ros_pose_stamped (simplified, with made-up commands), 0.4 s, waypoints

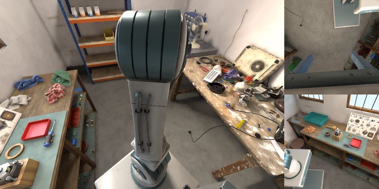R 309 -271 316, 0 0 -100, 0 100 0, 110. Base. Camera -15 99 781, 53 -43 -73, -63 -77 0
pose: {position: {x: 0.3094, y: -0.2708, z: 0.3158}, orientation: {x: 0.000, y: 1.000, z: 0.000, w: 0.000}}
gripper: {position: 0.1100}
base: {forward: 0.0000, left: 0.0000, turn_left: 0.000}

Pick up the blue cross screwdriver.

pose: {position: {x: 0.3099, y: -0.2707, z: 0.3157}, orientation: {x: 0.000, y: 1.000, z: 0.000, w: 0.000}}
base: {forward: 0.0578, left: 0.0073, turn_left: 0.260}
